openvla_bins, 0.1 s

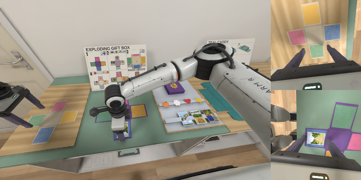R -68 201 491, 0 70 71, -9 -71 70, 94. L -531 137 500, 0 71 71, 14 70 -70, 100. Base. Head -10 45. Camera 503, 0 -71 -71

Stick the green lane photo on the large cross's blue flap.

128 127 128 128 128 128 188 128 128 128 128 128 128 199 128 128 128 128 128
